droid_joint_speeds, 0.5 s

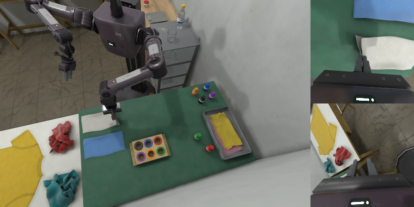R joints 139 60 -131 140 -71 -13 -111, 433 -245 125, 49 -9 -87, -87 -11 -48, 28. L joints 106 31 -114 90 -70 13 4, 537 144 42, 4 -5 -100, 57 -82 7, 2. Torso joints 705. Base. Camera 832 518 996, -44 -14 -89, -35 93 3

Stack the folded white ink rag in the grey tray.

[0.00, 0.00, 0.00, 0.00, 0.00, 0.00, 0.00, 0.74, 0.07, 0.01, 0.06, 0.05, -0.05, -0.02, 0.09, 1.00, 0.000, 0.000, 0.000, 0.000]
